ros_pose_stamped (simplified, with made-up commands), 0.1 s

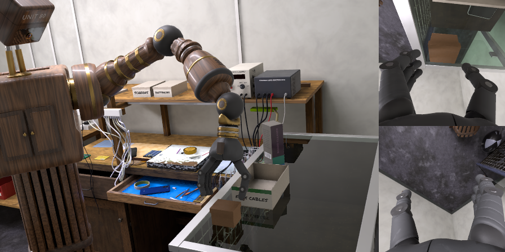R 434 -371 279, 0 0 -100, 0 100 0, 126, tips 0 -75 145, 23 74 147, 0 74 147, -23 74 147. L 623 502 87, 27 -27 -92, 71 70 0, 84, tips 0 52 145, 23 -50 147, 0 -50 147, -23 -50 147. Camera 1557 166 561, -93 26 -27, 30 95 -11
right_pose: {position: {x: 0.4345, y: -0.3705, z: 0.2790}, orientation: {x: 0.000, y: 1.000, z: 0.002, w: 0.001}}
right_gripper: {position: 0.1261}
right_thumb: {thumb_x: 0.0000, thumb_y: -0.0753, thumb_z: 0.1451}
right_index: {index_x: 0.0230, index_y: 0.0736, index_z: 0.1467}
right_middle: {middle_x: 0.0000, middle_y: 0.0736, middle_z: 0.1467}
right_ring: {ring_x: -0.0230, ring_y: 0.0736, ring_z: 0.1467}
left_pose: {position: {x: 0.6226, y: 0.5020, z: 0.0868}, orientation: {x: 0.377, y: 0.906, z: -0.076, w: 0.178}}
left_gripper: {position: 0.0842}
left_thumb: {thumb_x: 0.0000, thumb_y: 0.0519, thumb_z: 0.1450}
left_index: {index_x: 0.0230, index_y: -0.0500, index_z: 0.1466}
left_middle: {middle_x: 0.0000, middle_y: -0.0500, middle_z: 0.1466}
left_ring: {ring_x: -0.0230, ring_y: -0.0500, ring_z: 0.1466}

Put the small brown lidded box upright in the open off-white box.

left_pose: {position: {x: 0.6237, y: 0.5041, z: 0.0566}, orientation: {x: 0.374, y: 0.907, z: -0.075, w: 0.179}}
left_gripper: {position: 0.0794}
left_thumb: {thumb_x: 0.0000, thumb_y: 0.0508, thumb_z: 0.1451}
left_index: {index_x: 0.0230, index_y: -0.0483, index_z: 0.1466}
left_middle: {middle_x: 0.0000, middle_y: -0.0483, middle_z: 0.1466}
left_ring: {ring_x: -0.0230, ring_y: -0.0483, ring_z: 0.1466}
